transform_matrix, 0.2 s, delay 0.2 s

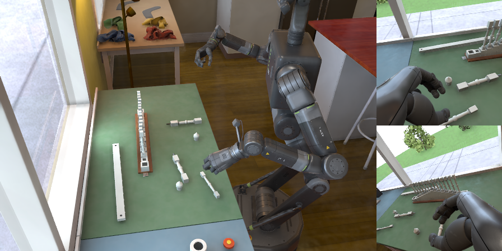R 371 -294 1077, -22 84 -50, 97 25 0, 24, tips 15 27 124, 24 66 125, 6 66 125, -10 40 66, -22 39 59. L 294 363 957, 21 -44 -87, -89 -45 2, 27, tips 15 -25 124, 24 -68 125, 6 -68 125, -10 -40 66, -22 -39 60. Base. Camera 287 1373 1893, 9 -80 -59, -99 -10 0
right matrix: -0.127 0.967 -0.219 0.371 0.484 0.253 0.838 -0.294 0.866 0.000 -0.500 1.077; gripper: 0.024; thumb: 0.015 0.027 0.124; index: 0.024 0.066 0.125; middle: 0.006 0.066 0.125; ring: -0.010 0.040 0.066; little: -0.022 0.039 0.059
left matrix: 0.402 -0.891 0.211 0.294 -0.774 -0.454 -0.443 0.363 0.490 0.015 -0.872 0.957; gripper: 0.027; thumb: 0.015 -0.025 0.124; index: 0.024 -0.068 0.125; middle: 0.006 -0.068 0.125; ring: -0.010 -0.040 0.066; little: -0.022 -0.039 0.060
base: 0.000 0.000 0.000

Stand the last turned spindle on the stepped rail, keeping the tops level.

right matrix: -0.125 0.967 -0.220 0.371 0.484 0.253 0.838 -0.294 0.866 -0.002 -0.500 1.077; thumb: 0.016 0.027 0.124; index: 0.024 0.067 0.125; middle: 0.006 0.067 0.125; little: -0.021 0.039 0.058
left matrix: 0.487 -0.870 0.084 0.323 -0.854 -0.494 -0.162 0.306 0.182 0.007 -0.983 0.918; thumb: 0.015 -0.026 0.125; middle: 0.006 -0.067 0.125; ring: -0.011 -0.040 0.066; little: -0.021 -0.039 0.059
